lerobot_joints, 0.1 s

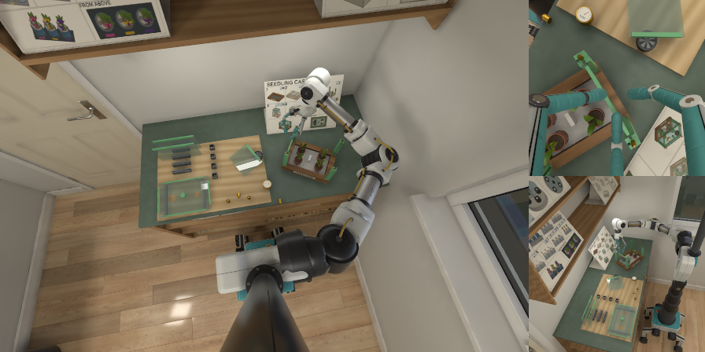R joints 70 49 -58 97 95 -102 48, 570 -236 218, -13 27 -96, 99 0 -13, 31, tips 0 -22 200, 19 11 200, -19 11 199. Torso joints 445. Base. Camera 36 -19 1104, 35 -6 -93, -17 -99 0
{"j1.pos": 70.4, "j2.pos": 49.0, "j3.pos": -58.4, "j4.pos": 97.4, "j5.pos": 95.0, "j6.pos": -101.7, "j7.pos": 48.1, "grip.pos": 18, "thumb_x.pos": 0.0, "thumb_y.pos": -21.9, "thumb_z.pos": 199.5, "index_x.pos": 19.4, "index_y.pos": 11.2, "index_z.pos": 199.7, "middle_x.pos": -18.7, "middle_y.pos": 10.7, "middle_z.pos": 198.9, "t1.pos": 445.0, "forward.pos": 0.0, "left.pos": 0.0, "turn_left.pos": 0.0}

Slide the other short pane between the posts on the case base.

{"j1.pos": 69.2, "j2.pos": 45.3, "j3.pos": -57.4, "j4.pos": 91.7, "j5.pos": 96.4, "j6.pos": -100.7, "j7.pos": 29.2, "grip.pos": 18, "thumb_x.pos": 0.0, "thumb_y.pos": -22.1, "thumb_z.pos": 199.3, "index_x.pos": 19.7, "index_y.pos": 11.3, "index_z.pos": 199.4, "middle_x.pos": -19.0, "middle_y.pos": 10.9, "middle_z.pos": 199.0, "t1.pos": 445.0, "forward.pos": 0.0, "left.pos": -0.2, "turn_left.pos": 0.0}
